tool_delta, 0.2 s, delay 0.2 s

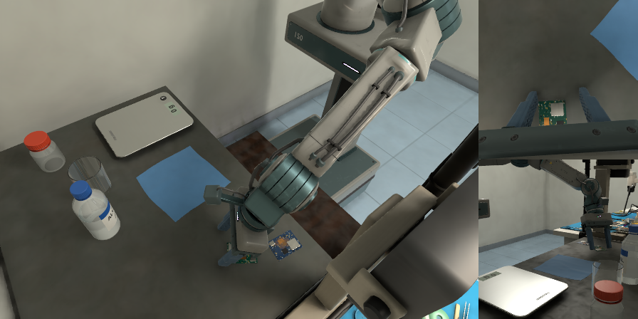R -16 565 254, -43 90 -1, -6 -1 100, 62. Camera 588, 2 77 64, 100 -2 0

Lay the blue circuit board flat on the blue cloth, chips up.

R487499467505499488500
